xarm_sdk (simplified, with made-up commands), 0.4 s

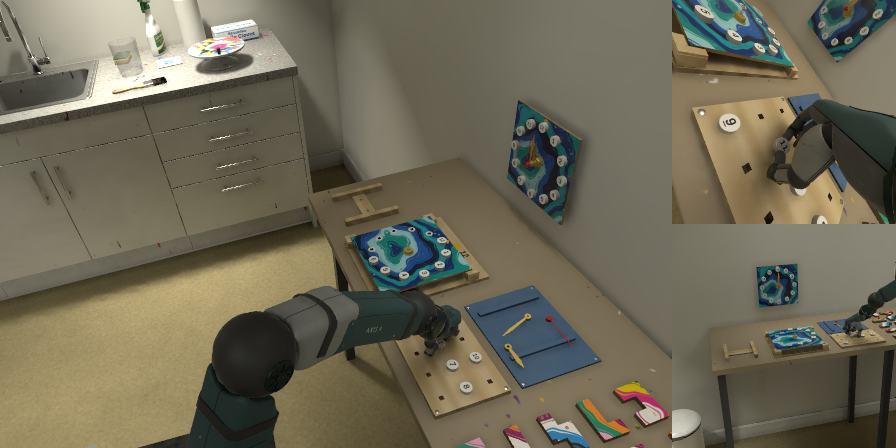R 340 -523 5, 0 0 -100, 47 -88 0, 10, tips 17 28 106, 18 63 108, 6 43 69. Base. Camera -270 -180 872, 77 -18 -61, -30 -95 -9
arm.set_servo_cartesian([339.8, -523.3, 4.5, -179.9, 0.0, 28.2])
arm.set_gripper_position(89)
arm.move_thumb(17.4, 28.0, 106.4)
arm.move_index(17.8, 62.7, 107.6)
arm.move_middle(6.4, 43.4, 68.7)
base.move(0.0, 0.0, 0.0)

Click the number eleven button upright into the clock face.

arm.set_servo_cartesian([345.8, -535.7, 56.5, -179.9, 0.1, 28.1])
arm.set_gripper_position(71)
arm.move_thumb(17.3, 28.8, 105.7)
arm.move_index(17.7, 60.6, 106.7)
arm.move_middle(6.4, 43.4, 68.6)
